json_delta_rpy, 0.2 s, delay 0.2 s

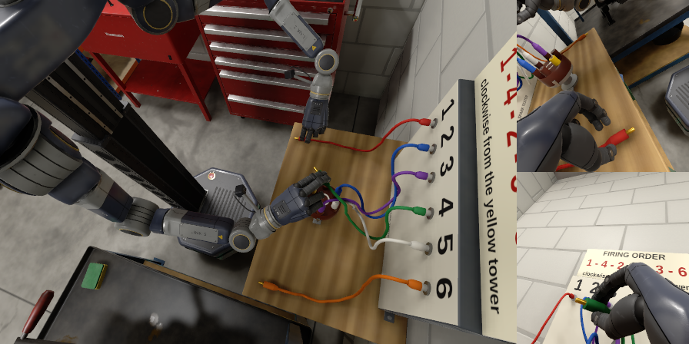R 555 -27 1028, 66 72 -21, 27 3 96, 10, tips 15 33 124, 26 57 125, 10 59 125, -10 43 56, -22 41 51. L 468 216 848, -9 -1 -100, -9 100 0, 27, tips 15 -26 124, 24 -68 125, 7 -68 125, -10 -40 66, -21 -39 59. Base. Camera 546 -274 1586, -24 37 -90, 95 30 -13

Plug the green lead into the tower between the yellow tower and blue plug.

{"right": {"position": {"x": -3.5, "y": 20.2, "z": -3.7}, "rotation": {"roll": -4.2, "pitch": -6.2, "yaw": -3.1}, "grip": 0.00}}
